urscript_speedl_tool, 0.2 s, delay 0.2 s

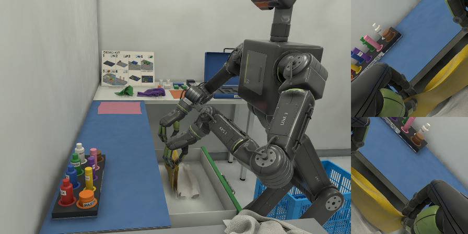R -6 483 1115, -2 100 -1, -93 -2 -36, 0, tips 15 39 123, 20 54 125, 4 54 125, -13 50 122, -27 51 109. L 22 493 940, -5 100 0, 100 5 -5, 1, tips 16 -41 122, 20 -56 124, 4 -57 125, -13 -54 121, -28 -55 109. Base. Camera 1321, 2 32 95, 100 -5 0

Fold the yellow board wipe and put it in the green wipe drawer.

speedl(in_tool([0.000, 0.000, 0.000, 0.00, 0.00, 0.00]), a=5) # right
rq_move(255) # right
set_thumb([0.000, 0.000, 0.000]) # right
set_index([0.000, 0.000, 0.000]) # right
set_middle([0.000, 0.000, 0.000]) # right
set_ring([0.000, 0.000, 0.000]) # right
set_little([0.000, 0.000, 0.000]) # right
speedl(in_tool([0.000, 0.000, 0.000, 0.00, 0.00, 0.00]), a=5) # left
rq_move(255) # left
set_thumb([0.000, 0.000, 0.000]) # left
set_index([0.000, 0.000, 0.000]) # left
set_middle([0.000, 0.000, 0.000]) # left
set_ring([0.000, 0.000, 0.000]) # left
set_little([0.000, 0.000, 0.000]) # left
set_base([0.000, 0.000, 0.00])
